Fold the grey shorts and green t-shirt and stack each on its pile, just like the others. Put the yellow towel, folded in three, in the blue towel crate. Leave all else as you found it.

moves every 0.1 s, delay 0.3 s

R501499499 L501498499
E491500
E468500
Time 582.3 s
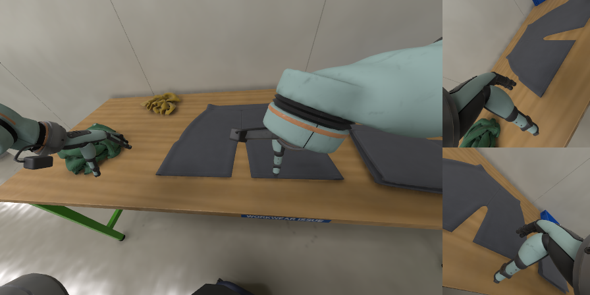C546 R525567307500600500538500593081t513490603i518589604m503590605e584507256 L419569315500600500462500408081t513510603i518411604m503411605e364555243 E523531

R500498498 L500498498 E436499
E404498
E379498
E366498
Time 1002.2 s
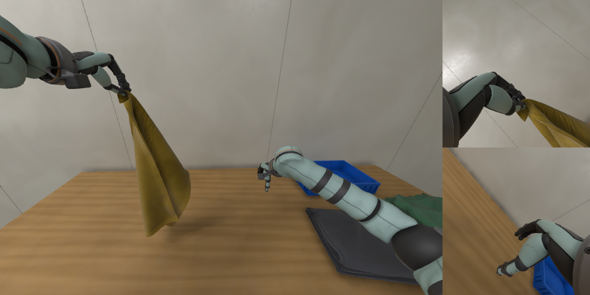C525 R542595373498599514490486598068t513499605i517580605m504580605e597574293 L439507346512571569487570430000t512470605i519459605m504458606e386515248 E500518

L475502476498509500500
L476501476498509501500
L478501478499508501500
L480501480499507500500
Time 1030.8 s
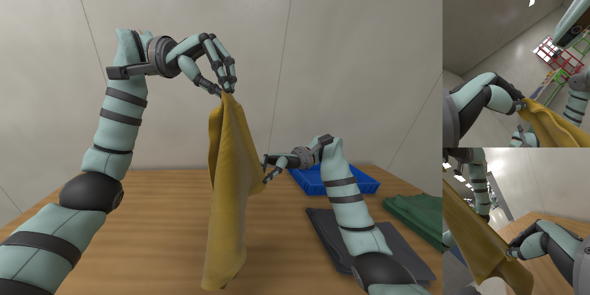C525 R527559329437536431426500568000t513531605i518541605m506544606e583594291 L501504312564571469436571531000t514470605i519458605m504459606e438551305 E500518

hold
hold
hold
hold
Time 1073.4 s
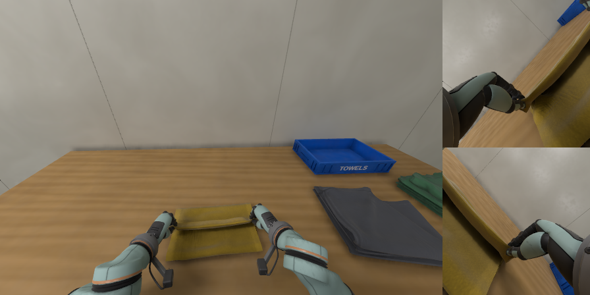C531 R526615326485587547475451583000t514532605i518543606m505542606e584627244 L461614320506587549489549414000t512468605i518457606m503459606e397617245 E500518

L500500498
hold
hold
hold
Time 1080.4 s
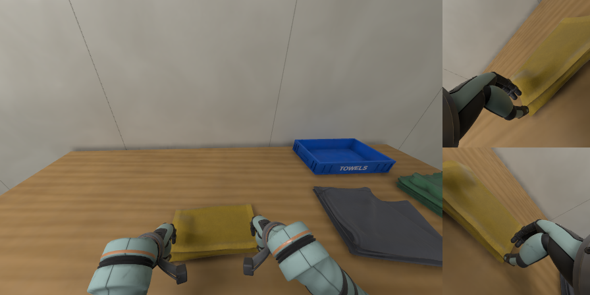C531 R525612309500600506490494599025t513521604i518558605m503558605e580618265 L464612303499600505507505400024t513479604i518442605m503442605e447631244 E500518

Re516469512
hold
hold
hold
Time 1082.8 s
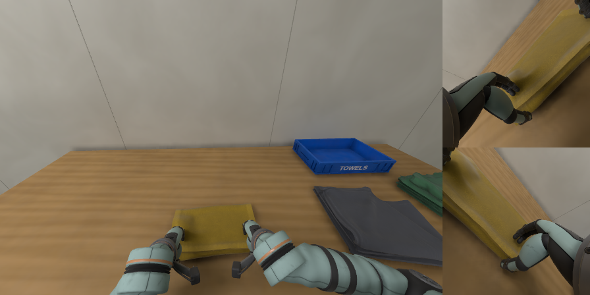C531 R521622312499600508492492599048t512509604i518570605m503570605e594600275 L468622307499600509508509401047t513491604i518431605m503430605e427629246 E500518

Le499499502
L500499499
hold
hold
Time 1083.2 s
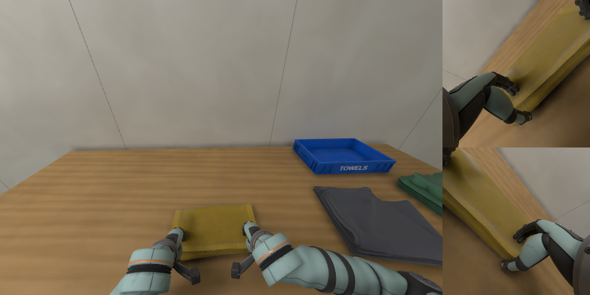C531 R521624313499600509492491599048t512509604i518570605m503570605e595601274 L468624308500600509508509401047t513491604i518431605m503430605e424629246 E500518

hold
R500499499 L500499499
R500500499 L500500499
L500501499
hold
R500500499
L500499500
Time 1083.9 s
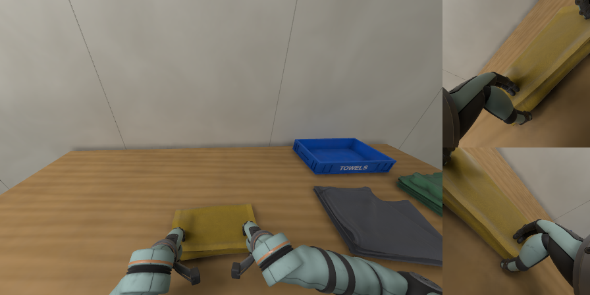C531 R521625313499600509492491599048t512509604i518570605m503570605e595601274 L468625308500600509508509401048t513491604i518431605m503430605e423629246 E500518

L500500500
R499500500
hold
R500499499 L500500499i500499500
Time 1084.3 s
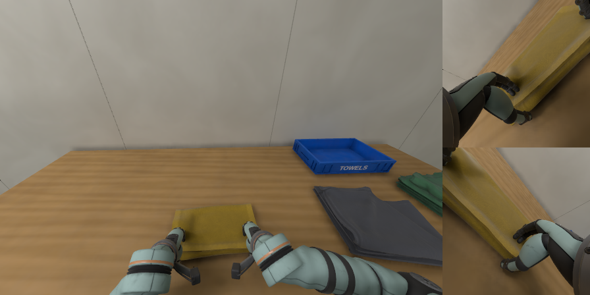C531 R521625313499600509492491599048t512509604i518570605m503570605e595601274 L468625308500600509508509401047t513491604i518431605m503430605e423629246 E500518

hold
hold
hold
hold
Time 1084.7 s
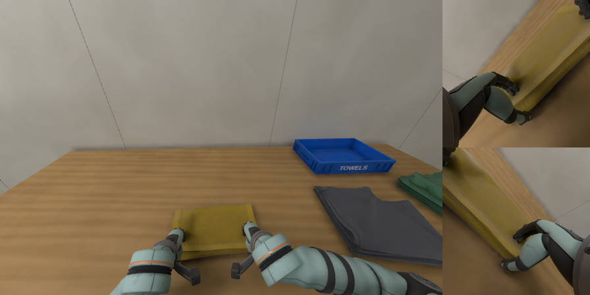C531 R521625313499600509492491599048t512509604i518570605m503570605e595601274 L468625308500600509508509401048t513491604i518431605m503430605e422628246 E500518

R500500500 L500500500
R500501500 Lm500500501
hold
Ri499500500 L500500499499500500500
R500500499
L500501500
R500501500
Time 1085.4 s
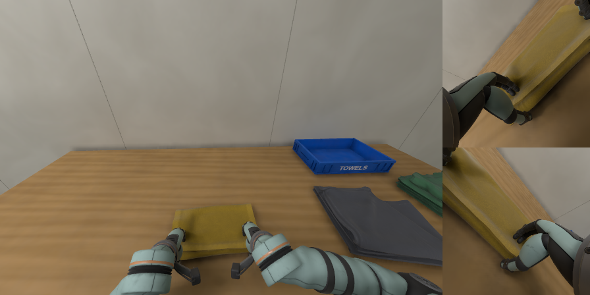C531 R521626313499600509492491599048t512509604i518570605m503570605e595601274 L468625308500600509508509401048t513491604i518431605m503430605e422628246 E500518

hold
R500500499m501500501
Lm501500500
Ri501500500
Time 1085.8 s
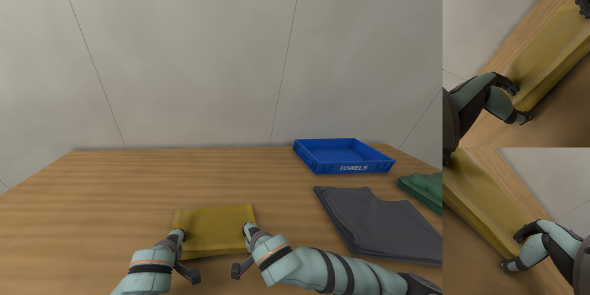C531 R521626313499600509492491599048t512509604i517570605m503570605e595601274 L468626308500600509508509401048t513491604i518430605m503430606e422629247 E500518

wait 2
R500500500500500500500t500505500i500495500m500495500 L500500500500500500500t500495500i500505500m500505500
R499500500501500500500 L500500500501500500500
R499500500502500500500t500505500i500495500m499495500 L500501500502500500500t500495500i500505500m500505500
R500500499502500501500t500504500i500495500m500495500 L500501500502500500500t500496500i500505500m500505500
R500500499502500501500t500504500i500495500m500495500 L500500499502500500500t500496500i500505500m500505500
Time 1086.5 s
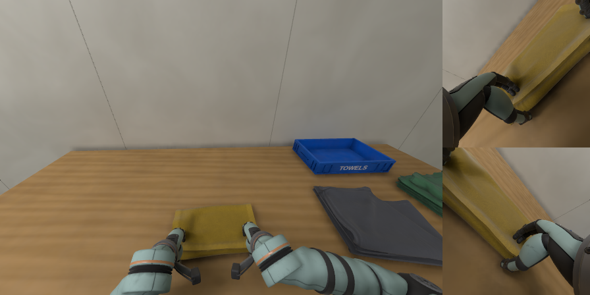C531 R521626314499600510492490599045t512511604i518568605m504568606e595602274 L468626309499600509508509401044t513489604i518432605m504432605e422628247 E500518

R500500500502500500500t500504500i500495500m500495500 L500500499502500500500t500496500i500505500m500505500
R499501500502500500500t500504500i500495500m500494500 L500501500502500500500t500496500i500505500m500505500
R499501500502500500500t500504500i500495500m500494500 L500501501502500500500t500496500i500506500m500505500
R500501500502499500500t500504500i500495500m500494500 L500501501502500500500t500496500i500506500m500505500
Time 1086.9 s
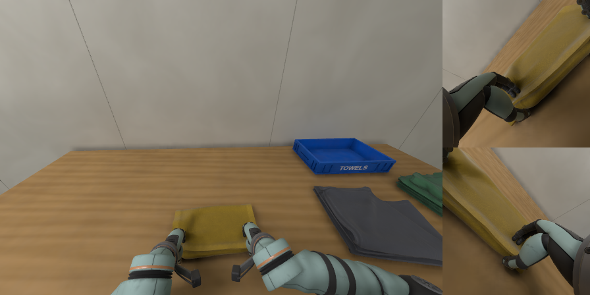C531 R521626314499599514492486599036t513515604i518563605m504564606e595602273 L468626309499599513508513401036t513485604i518436605m504436605e420628246 E500518

R500501500502499500500t500504500i500494500m500494500 L500501501502500500500t500496500i500506500m500505500
R499501500502500500500t500504500i500494500m500494500 L499501501502500500500t500496500i500507500m500505500
R499501501502500500500t500504500i500493500m500494500 L499501501502500500500t500496500i500507500m500506500
R499501501502500500500t500505500i500493499m500493499 L500501501502500500500t500496500i500508499m500506500
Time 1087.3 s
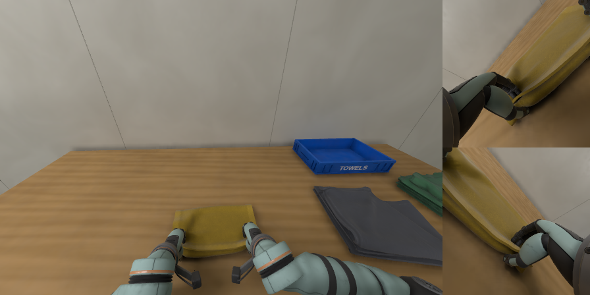C531 R521626315498598517492483598027t513520605i518559606m504559606e596602273 L468626310499599517508517402027t513480605i518441606m504440605e418627247 E500518

R499501501502500501500i500492499m500493499 L500502501502500500500t499495500i500509499m500506500
R500501501502500501500t500505499i500492499m500494499 L500502501502500500500i500509499m500506500
R500501501502500500500t500506500m500494500 L500501501502500500500t499495499i500503499m500506499
Ri500496500m500494500 L499501501t500494500m500507499
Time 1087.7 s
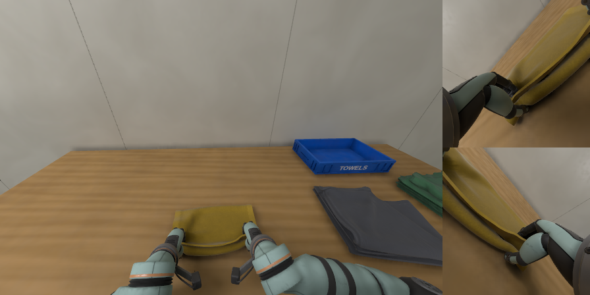C531 R520626316498598521492479597018t513523605i518554606m504554606e596602272 L468626311499598521509521403019t513477605i518446606m504445606e415626247 E500518

Rt500502499i500497499m500498499 L500501500500500500500m500507499
R500502500500500500500t501515495i499489496m500494497 Lt500494500m500501500
Rt502526490i499481493m500490496 L500502500500500500500t501488496i499510497m500505497
R500501499t504533486i498477490m500488495 Lt502477490i499517494m500510495
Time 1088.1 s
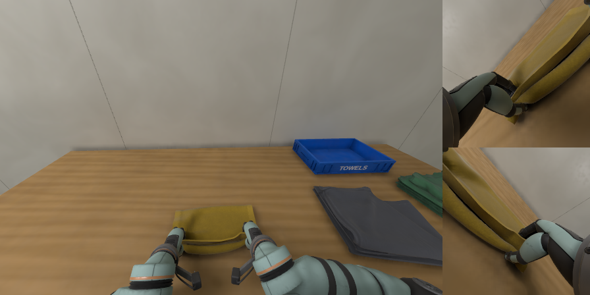C531 R520626317498597524492476597014t513524606i518551606m504550606e596602272 L468626312498597524508524403013t513474605i518448606m504449606e414625248 E500518

L500501499t503470485i498522491m500513494
Ri496483491 L500500499
Ri497482491
R500501500t505531486m501491496
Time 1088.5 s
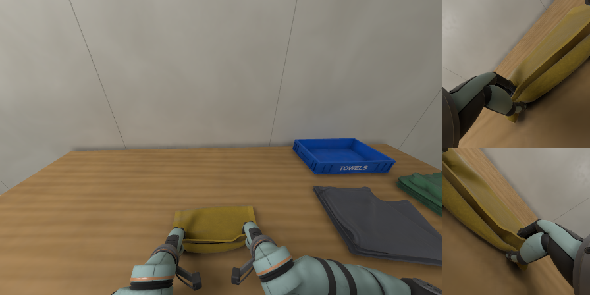C531 R520626317498597524492476597007t512527605i520545605m503547604e596602272 L468626312498597524508524403008t513471604i519450605m503451605e414625248 E500518

Ri498481491
hold
Ri498480490m501490496
Li497519491
hold
R499495499t505532485e494511486 L500495499t504472486e514504486
R499486499500500500500e486519470 L500486499500500500500i500520491e533504470
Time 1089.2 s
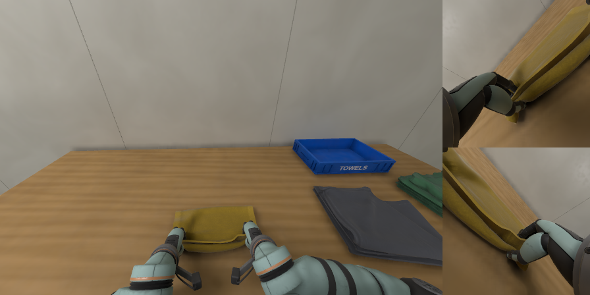C531 R520626317498597524492476597006t511527605i518546605m503547604e596603272 L468626312498597524508524403006t513470604i520452605m502452605e414625248 E500518

R500478499501500500500i497480490e480515463 L499477498501500500500e541496465
R500473497e474511463 L499473497e544489469
R500474498m502490495e472506466 L500474498e543485475
R500478500e474500470 L500478500m502511495e536482479
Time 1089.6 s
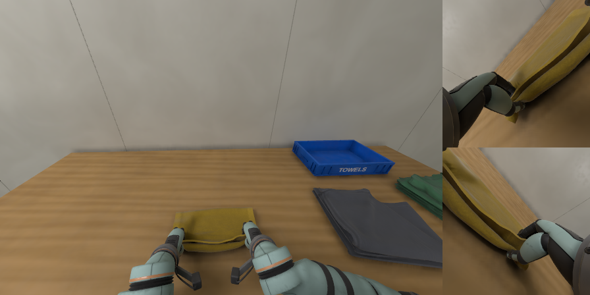C530 R520626318498597524492476597006t511528605i519545605m502546605e593610267 L468626313499597524508524403005t511470604i516451605m502452605e421630242 E500518

R500482500e472498471 L500482501e534479480
R500487500e471497469 L500487500e532479478
R500494499500500500500e471501471 L500494499499500501500e530483480
Re481504483 L499499498e520493489
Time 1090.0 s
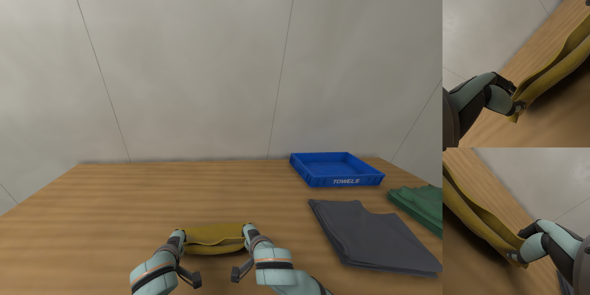C527 R520627325498597524492476597006t511528605i519545605m504546605e581625260 L468627320499597524508524403005t512470604i518452605m502452605e440636238 E500518

hold
hold
hold
hold
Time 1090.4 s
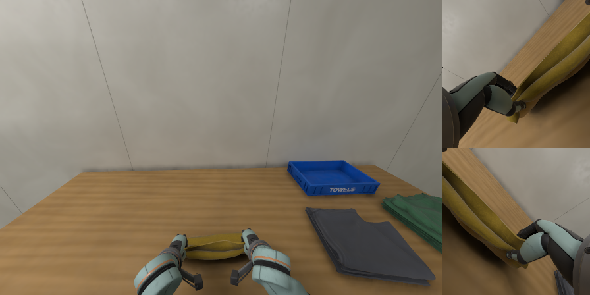C525 R520631329497597523492476597005t511528605i519545605m505546605e570632252 L468631324498597523508524403005t513470604i518452605m503452605e452636234 E500518

hold
hold
R500499499
L500498500
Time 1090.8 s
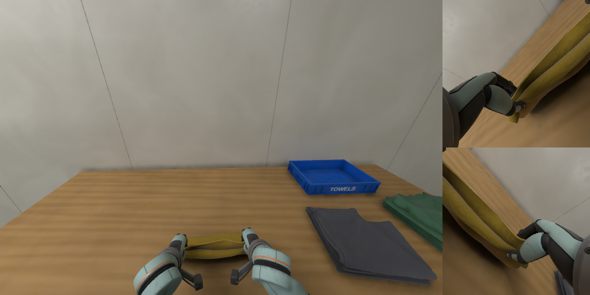C525 R520631329498597524492476597005t511528605i519545605m505546605e569632252 L468631324498597523508523403005t513470604i518452605m503452605e452636233 E500518

R500493499 L500493501501500500500e496500506
R501487499501500500500e501497508 L500487502e492499512
R501483500502500500500e506494512 L501483504502500499500e491498517
R501481501502500500500e502494512 L501481506502500500500e491498519
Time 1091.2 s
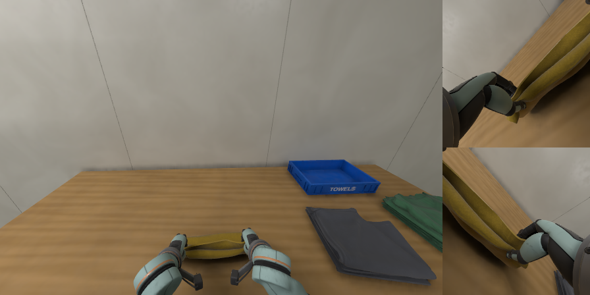C525 R520631329498597524492476597005t511528605i519545605m505546605e569632252 L468631324498597523508524403005t513470604i518452605m503452605e452636234 E500518

R501479501502500499500m499489495e496496511 L501480507502500500500e492497521
R502477502502500499500e498494513 L501478508503500500500e493496523
R502476503503501500500t505531485e503492517 L501476510503501500500e493494525
R502476505503501500500e502491517 L501474512503501500500e492492528
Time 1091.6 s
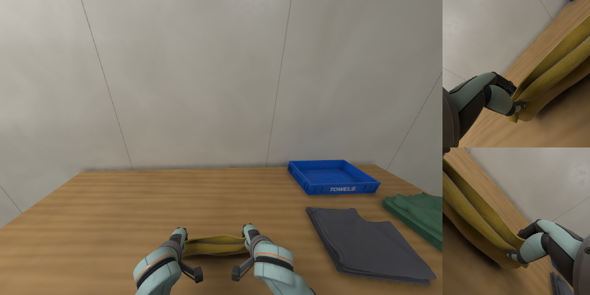C525 R521625329498597526492474596005t511528605i519545605m505546605e570631256 L468625326498597526508526404005t513470604i518452605m503452605e449635241 E500518

R502475509504500500500 L501474515504500500500e487490530
R502474514505501500500 L501475518505501500500e481488532
R501475519506501500500 L500475520506501500500e478486533
R501476523506501500500 L500476522506501500500e476483533
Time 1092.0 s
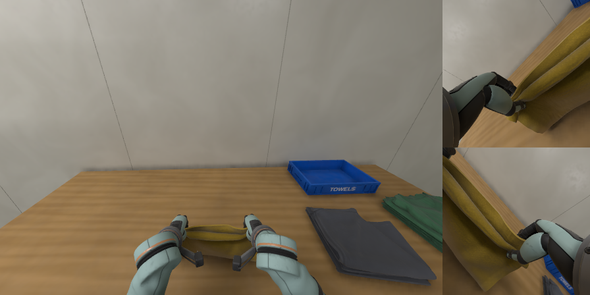C525 R522615331498596529493470595005t511528605i519545606m504546605e570628262 L469615331498595530507530405005t513470604i518451605m503452605e446633252 E500518

R502476525506501501500e496488519 L501476523506501500500e474479533
R502477525506501501500 L501476522506501500500e479478529
R502477524506501500500 L501477522506501500500e490482522
R502477523506501500500 L501477522506501500500i498521490e499486517
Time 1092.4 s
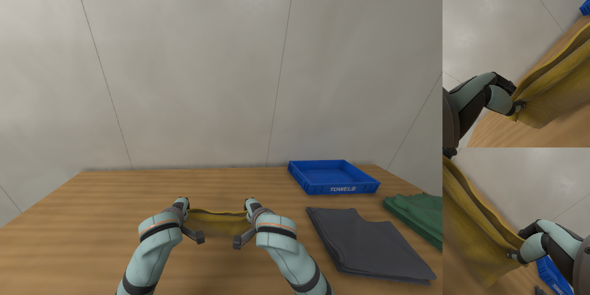C525 R522604340499593537494463593005t511528604i519545606m504547606e569623271 L469604341498593537506537407005t513469604i518451606m503452605e437626266 E500518

R502478523507501500500 L502477522507501500500
R502478523507500500500 L502478522507501500500
R502478523507500500500 L501479523506501501500
R502478523507501501500 L500479524507501501500
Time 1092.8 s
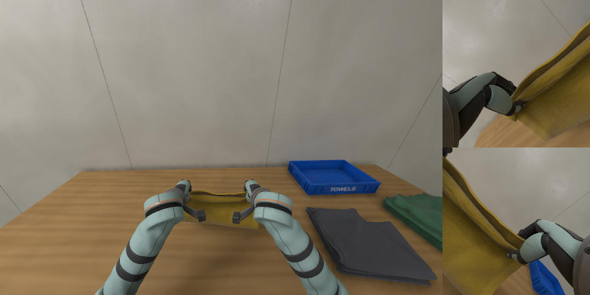C525 R523595352499590544496456590005t511528604i519546606m504547606e568616279 L470594351498589545505545411005t513469604i518451606m503452605e433618277 E500518

R502479523506501501500 L501479524507501500500
R502480524506501500500 L501479523507501500500
R502481525507500500500 L501480524507501500500
R501482525507500500500 L500481525506500500500e494480514
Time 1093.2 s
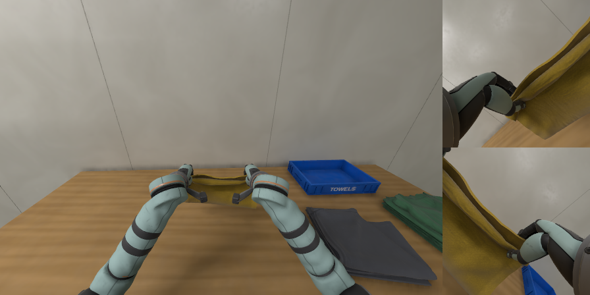C525 R524587361499586552497448586005t511529604i519546606m504547606e569609285 L471586361498586552503552414005t513469604i518451606m503452605e431611284 E500518

R501482525506500500500 L501482525506500500500
R502482525506500500500e504480512 L501483526506500500500
R501483525506500500500e503480511 L500484525506500500500
R502485524506500500500e500482509 L501485523506500500500
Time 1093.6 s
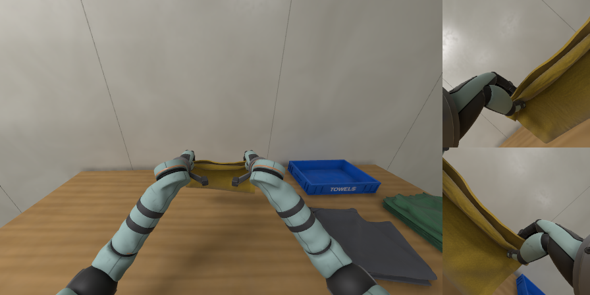C525 R524577375499580560498440580005t511529604i519546606m504547606e570601291 L471577374499580560502560420005t513468604i518451606m503452606e430602290 E500518

R501486521505500500500i497478489e499484508 L501486521505500500500
R501487519505500500500 L500487520505500501500
R501490518504499500500 L500489518505501501500
R501491516504500500500t506530486 L500491516504501500500
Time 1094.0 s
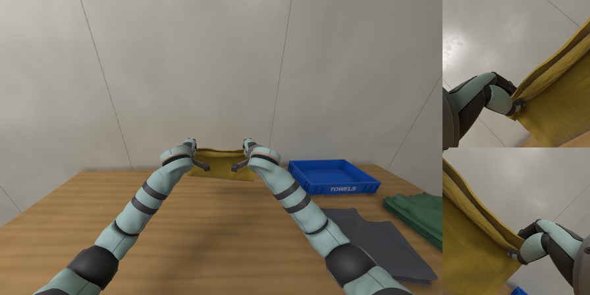C526 R525570386499575566498434575005t511529604i519546606m504547606e570593295 L472570386499575566503566425004t513468603i518450606m503452606e430594295 E500518

R501491513504500500500 L500493513503500500500
R501493511503500500500 L500493511503500500500
R501496506 L501496506
hold
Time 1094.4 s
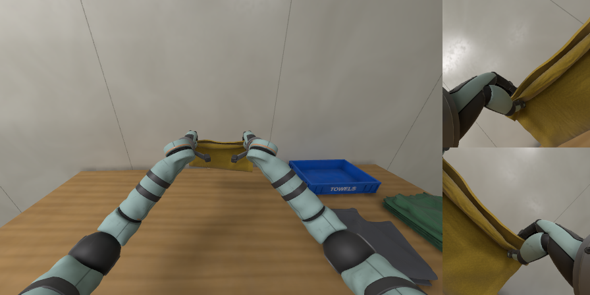C526 R525566394499572569498431572005t510529604i518546606m504547606e569587298 L472565394499571570502570429004t513468603i518450606m503452606e431588298 E500518

hold
hold
hold
hold
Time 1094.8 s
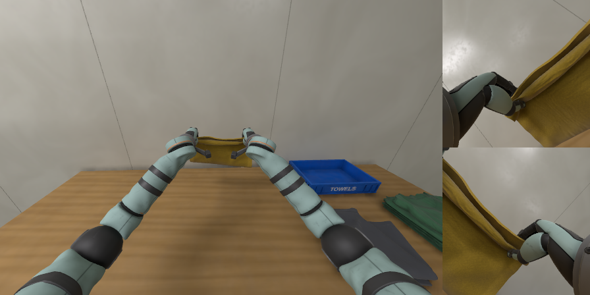C526 R525564399499570572498428570005t510530604i518547606m504548606e568584299 L472563398499569572502572431004t513468603i518450606m503451606e432585299 E500518

hold
hold
hold
hold
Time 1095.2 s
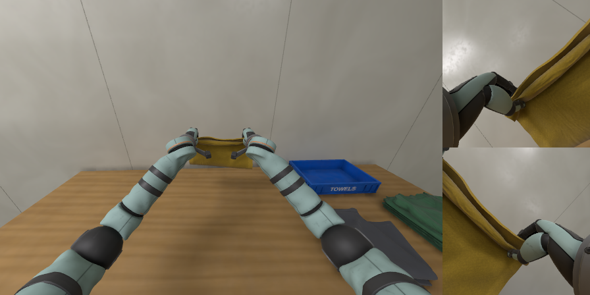C526 R525564399499570572498428570005t510530604i518547606m504548606e568584299 L472563398499569572502572431004t513468603i518450606m503451606e432585299 E500518

hold
hold
hold
hold
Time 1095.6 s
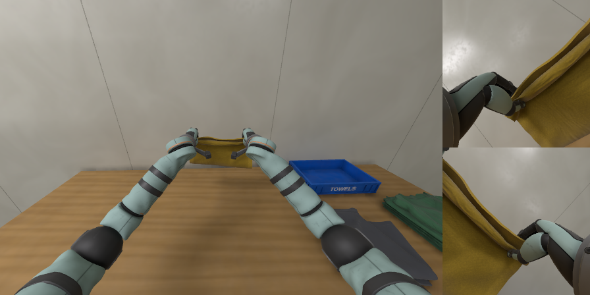C526 R525564399499570572498428570005t510530604i518547606m504548606e568584299 L472563398499569572502572431004t513468603i518450606m503451606e432585299 E500518

hold
hold
hold
hold
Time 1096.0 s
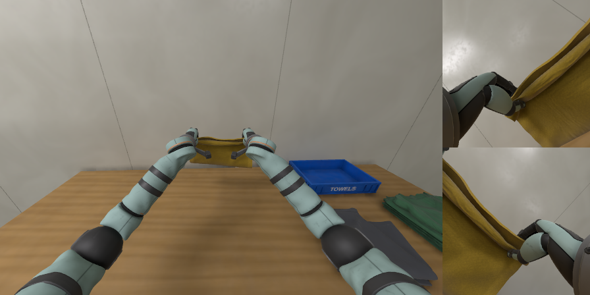C526 R525564399499570572498428570005t510530604i518547606m504548606e568584299 L472563398499569572502572431004t513468603i518450606m503451606e432585299 E500518

hold
hold
hold
hold
